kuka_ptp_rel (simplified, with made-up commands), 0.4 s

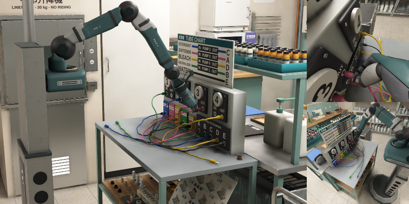R joints 15 56 94 2 96, 685 -132 178, 57 47 -67, 0 -82 -57, 0, tips 15 39 124, 16 56 125, 7 44 64. Torso joints 880. Camera -392 -2022 707, 40 89 -22, 91 -41 0

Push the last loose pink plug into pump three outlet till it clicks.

PTP_REL {A1 -0.37, A2 0.57, A3 -1.99, A4 1.59, A5 0.11}
GRIP(0.3)
SET_middle({middle_x 0.0, middle_y 1.1, middle_z -0.5})
